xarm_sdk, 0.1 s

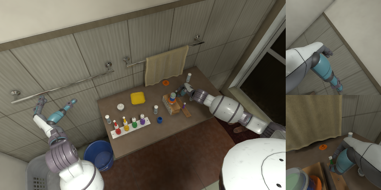R 752 -326 54, 37 42 -83, 75 -67 0, 13, tips 21 35 153, 23 83 155, 9 54 93. L 681 406 525, 85 -52 -10, -52 -86 3, 119, tips 21 13 152, 30 -130 154, 6 -130 154. Base. Camera 176 224 1106, 53 -23 -82, -42 -91 -2
right.set_servo_cartesian([751.8, -325.6, 53.8, 179.9, -34.1, 48.2])
right.set_gripper_position(96)
right.move_thumb(21.5, 34.6, 152.9)
right.move_index(23.2, 82.6, 154.5)
right.move_middle(8.8, 54.3, 92.7)
left.set_servo_cartesian([680.7, 406.5, 524.5, 160.8, -83.9, -12.0])
left.set_gripper_position(850)
left.move_thumb(21.4, 13.5, 151.9)
left.move_index(29.9, -129.6, 153.6)
left.move_middle(5.8, -130.1, 154.5)
base.move(0.0, 0.0, 0.0)

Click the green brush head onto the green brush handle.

right.set_servo_cartesian([755.9, -322.4, 46.2, 179.8, -34.2, 48.1])
right.set_gripper_position(65)
right.move_thumb(21.5, 38.0, 152.9)
right.move_index(23.2, 79.1, 154.5)
right.move_middle(8.8, 54.8, 92.2)
left.set_servo_cartesian([680.7, 406.2, 524.9, 160.9, -83.9, -12.1])
